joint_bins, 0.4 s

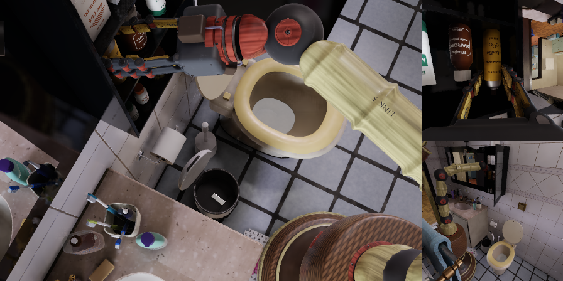R joints 5 3 -2 87 -119 -44 113, 721 105 1457, 79 53 -31, -56 83 0, 48. Torso joints 113. Camera 397 268 2135, 16 -20 -97, -78 -63 0

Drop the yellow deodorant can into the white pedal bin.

125 132 128 124 127 130 130 16 128
